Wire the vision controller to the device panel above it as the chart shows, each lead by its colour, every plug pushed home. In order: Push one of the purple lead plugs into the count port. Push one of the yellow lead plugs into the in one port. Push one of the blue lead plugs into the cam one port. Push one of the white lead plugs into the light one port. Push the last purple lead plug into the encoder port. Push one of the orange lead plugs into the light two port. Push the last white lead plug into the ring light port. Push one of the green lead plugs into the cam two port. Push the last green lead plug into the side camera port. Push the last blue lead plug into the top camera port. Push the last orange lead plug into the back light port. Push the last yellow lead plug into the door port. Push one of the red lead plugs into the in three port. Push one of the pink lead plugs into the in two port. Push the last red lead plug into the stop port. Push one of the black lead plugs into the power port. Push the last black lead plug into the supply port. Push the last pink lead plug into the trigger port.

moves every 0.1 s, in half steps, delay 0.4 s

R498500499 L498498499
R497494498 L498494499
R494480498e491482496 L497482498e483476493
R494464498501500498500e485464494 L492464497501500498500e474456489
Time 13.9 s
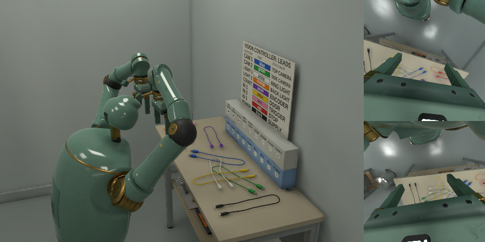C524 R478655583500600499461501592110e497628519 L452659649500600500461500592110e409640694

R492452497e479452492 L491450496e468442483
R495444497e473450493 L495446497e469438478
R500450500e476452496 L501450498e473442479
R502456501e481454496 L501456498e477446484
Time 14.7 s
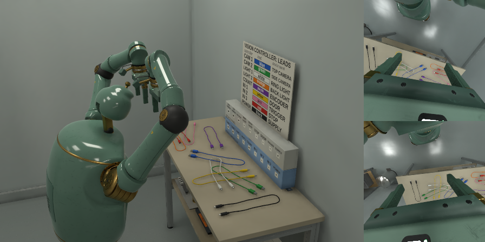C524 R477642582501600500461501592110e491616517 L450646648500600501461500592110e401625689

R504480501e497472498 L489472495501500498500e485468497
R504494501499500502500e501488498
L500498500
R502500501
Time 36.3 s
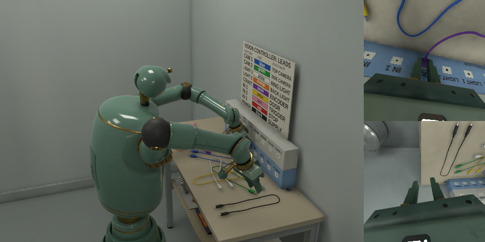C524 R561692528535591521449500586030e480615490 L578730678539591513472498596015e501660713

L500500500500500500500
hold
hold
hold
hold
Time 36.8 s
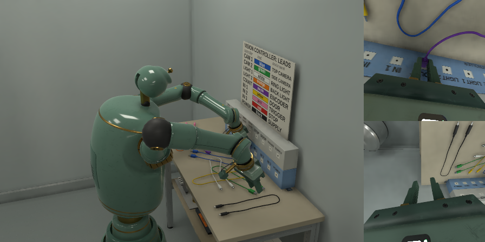C524 R561692528535591521449500586030e480615490 L578730678540591513472498596015e501660713

hold
hold
hold
L500500500500500500514
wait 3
L498498499
L495490497
L491480496499500497500
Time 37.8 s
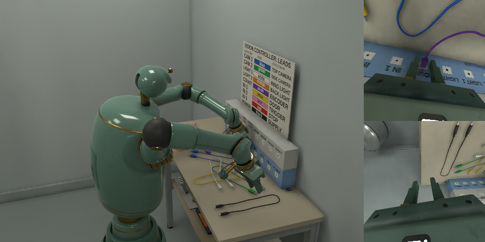C524 R561692528535591521449500586030e480615490 L578730678540591513473498596029e501660713

L483470483500502496500
L475466464
L474474433500506500500
L479488402497508501500
L483504384498510499500
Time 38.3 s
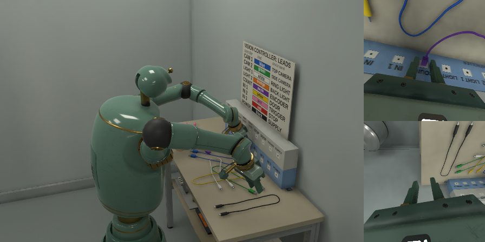C524 R561692528535591521449500586030e480615490 L577728677541590513473499596029e500659714

L485516381498510499500
L486532398498508499500
L490546427498506499500
L494546460
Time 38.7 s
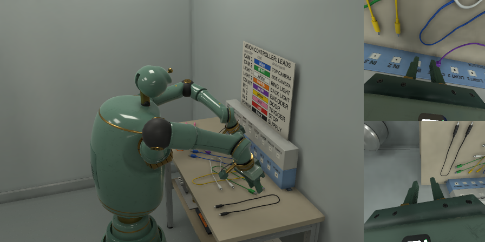C524 R561692528535591521449500586030e480615490 L572723664542590511476499597029e503655710

L498534486500502500500
L497520496
hold
hold
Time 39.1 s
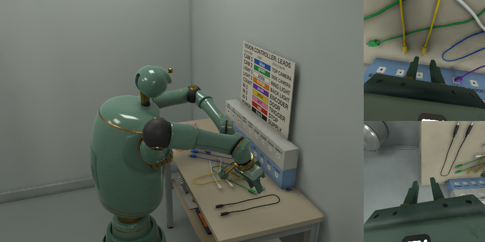C524 R561692528535591521449500586030e480614490 L569732641543590507483500598029e510659697

hold
hold
hold
L501506503
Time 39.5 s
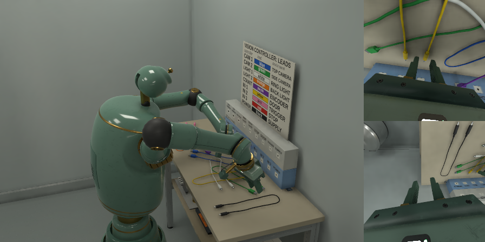C524 R561692528535591521449500586030e480615490 L569735640543590507483500599029e511662695

L502514505499502502503
L502522505
L502524505499502502495e501510498
L499520502
L499512502
L498506499
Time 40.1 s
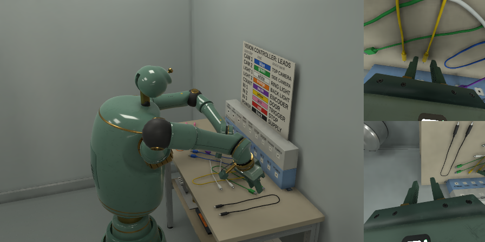C524 R561692528535591521449500586030e480615490 L570738641542590507484500599032e511664696

hold
hold
L498500499500500500473
hold
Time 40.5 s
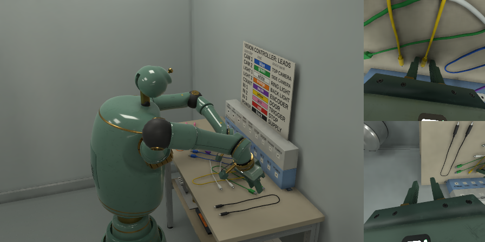C524 R561692528535591521449500586030e480615490 L570741641542591506485500599027e511666695

hold
L500500500
hold
hold
hold
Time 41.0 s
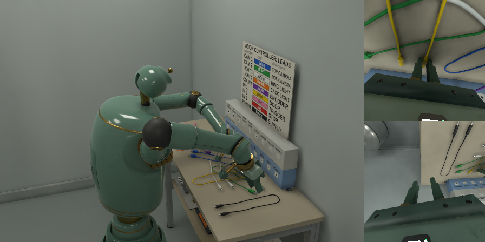C524 R561692528535591521449500586030e480615490 L570741641542591506485500599012e511666695

hold
L498486499
L495470502500498500500
L494452517500496500500
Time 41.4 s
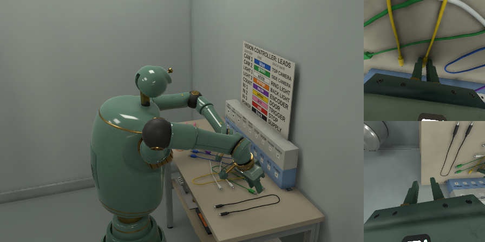C524 R561692528535591521449500586030e480615490 L570741641542591506485500599012e511666695

L496438536500492500500
L507442561500486500500
L517458576500482500500
L529488566500486500500
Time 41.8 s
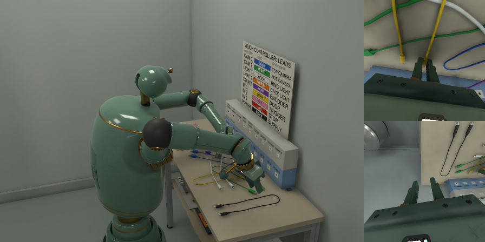C524 R561692528535591521449500586030e480615490 L569738641542591506484501599012e511664696

L536512546502492501500
L531522523
L520518509
L509510504
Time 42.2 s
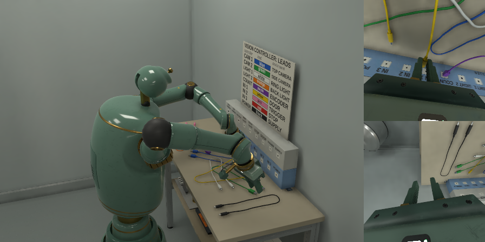C524 R561692528535591521449500586030e480615490 L572727655541590510474501596012e507657704

hold
hold
L498498499
hold
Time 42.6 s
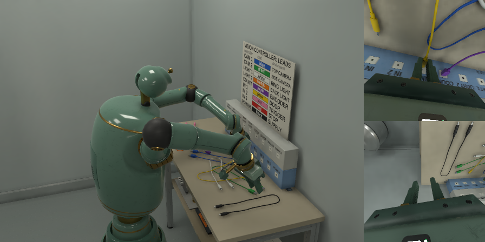C524 R561692528535591521449500586030e480615490 L577731660540591512471500596012e507660704

hold
hold
L500498500
L502496501501500503500
L505496503
